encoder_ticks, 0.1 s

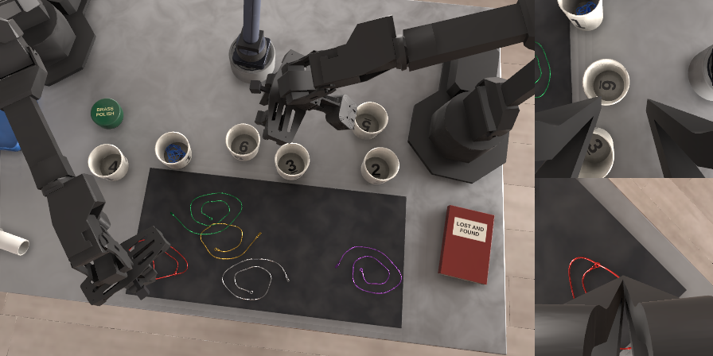R joints 42 45 52 3 70 166, 499 -65 57, 13 19 -97, 82 -57 0, 0. L joints 71 -2 110 11 49 155, 171 71 150, 0 -42 -91, -100 0 0, 35. Camera 451 153 831, -23 -7 -97, -24 97 -1
2522,2563,2643,2086,2841,3934,0,2850,2023,3304,2170,2603,3810,35

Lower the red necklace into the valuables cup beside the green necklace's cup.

2514,2493,2688,2109,2808,3900,0,2851,2023,3304,2170,2603,3810,35
